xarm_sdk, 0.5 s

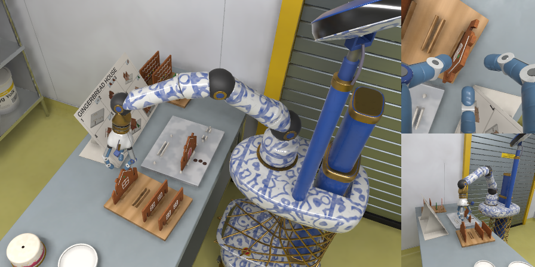R 573 310 189, 3 25 -97, 99 -12 0, 44, tips 0 -30 147, 26 15 147, -26 15 146. Base. Camera 5 1003 1313, 23 -62 -74, -93 -38 3
arm.set_servo_cartesian([572.9, 310.1, 188.9, -179.8, -14.8, 83.2])
arm.set_gripper_position(265)
arm.move_thumb(0.0, -30.2, 146.5)
arm.move_index(25.7, 14.9, 146.9)
arm.move_middle(-26.5, 15.2, 146.3)
base.move(0.0, 0.0, 0.0)

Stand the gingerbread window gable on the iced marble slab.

arm.set_servo_cartesian([571.8, 308.9, 142.6, -179.4, -15.1, 82.6])
arm.set_gripper_position(171)
arm.move_thumb(0.0, -23.1, 146.5)
arm.move_index(19.0, 10.9, 146.5)
arm.move_middle(-20.5, 11.7, 146.3)
